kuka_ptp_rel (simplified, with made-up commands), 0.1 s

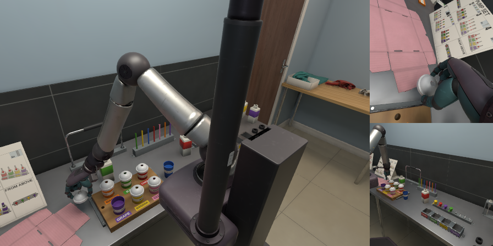R joints -27 55 8 102 -54 -16 24, 452 344 102, 0 1 -100, 46 89 1, 33, tips 15 15 124, 15 80 126, 6 45 66, -10 42 59, -21 41 54. Torso joints 815. Base. Camera -253 426 828, 64 -57 -52, -64 -77 5

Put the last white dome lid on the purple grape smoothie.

PTP_REL {A1 -1.01, A2 -2.57, A3 -1.69, A4 4.32, A5 2.54, A6 -1.90, A7 -1.68}
GRIP(18.1)
